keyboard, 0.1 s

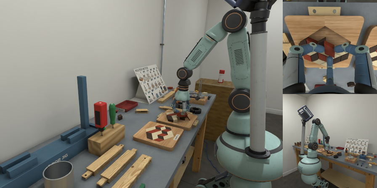R 255 427 1029, 0 100 -1, -85 0 -52, 28, tips 0 -24 132, 19 10 133, -18 10 132. Base. Camera 487, 1 29 96, 100 -2 0

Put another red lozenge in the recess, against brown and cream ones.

> f1 x15
